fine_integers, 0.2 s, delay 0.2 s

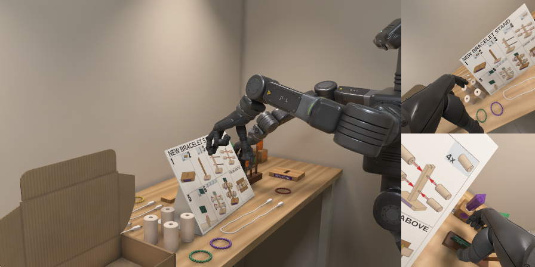R 596 -77 103, 0 0 -100, 100 -5 0, 62, tips 15 8 124, 21 85 126, 4 86 125, -12 86 122, -27 85 110. L 382 424 296, 0 0 -100, -100 0 0, 96, tips 15 12 123, 23 -106 124, 6 -106 125, -10 -40 66, -21 -39 59. Base. Camera -165 1416 604, 53 -82 -22, -84 -55 1
59577,-7651,10303,22707,21636,-18,6241,1504,808,12445,2094,8545,12562,409,8553,12541,-1239,8616,12169,-2694,8508,11034,38195,42412,29621,22193,-22201,8,9600,1508,1229,12299,2322,-10554,12429,593,-10616,12531,-1000,-3990,6649,-2101,-3901,5937,0,0,0

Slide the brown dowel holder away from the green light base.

59482,-7399,4664,22743,21682,22,6254,1516,777,12445,2100,8613,12564,406,8569,12535,-1243,8545,12168,-2775,8842,10926,38182,42396,29634,22197,-22204,8,9600,1503,1197,12309,2310,-10564,12424,599,-10618,12530,-1010,-3922,6707,-2072,-3897,5934,-8,-3,-1
